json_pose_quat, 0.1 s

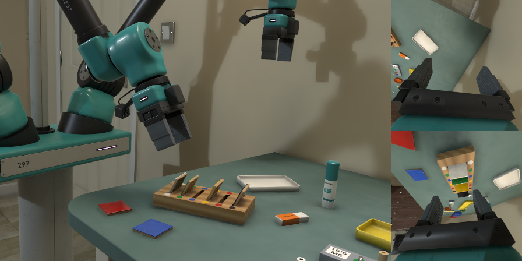R 628 -128 131, 45 11 -89, -22 97 1, 64. L 647 280 308, 0 0 -100, 0 100 0, 94. Camera 1065 -679 280, -56 81 -18, 81 58 6
{"right": {"position": [0.628, -0.128, 0.131], "rotation": [0.234, -0.109, 0.966, 0.030], "gripper": 0.064}, "left": {"position": [0.647, 0.280, 0.308], "rotation": [0.000, 0.000, 1.000, 0.000], "gripper": 0.094}}

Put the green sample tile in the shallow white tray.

{"right": {"position": [0.641, -0.117, 0.105], "rotation": [0.253, -0.117, 0.960, 0.035]}}
